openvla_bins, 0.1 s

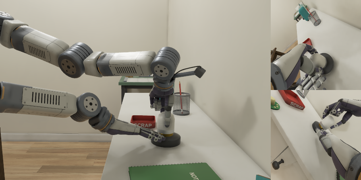R -7 202 775, 26 95 16, 86 -30 41, 30, tips 55 104 75, 27 144 97, 4 154 101, -18 145 97, -40 121 87. L 103 100 834, 0 99 17, -3 17 -99, 51, tips 15 -13 124, 24 -79 125, 6 -79 125, -10 -43 56, -22 -42 51. Base. Camera 318, 0 -99 -17

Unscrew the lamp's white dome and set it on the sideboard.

128 127 127 128 128 128 40 128 128 128 128 128 128 128 128 128 128 128 128 128 128 128 129 121 128 128 131 128 96 128 128 128 128 128 128 128 128 128 128 128 128 128 128 128 128 128 128
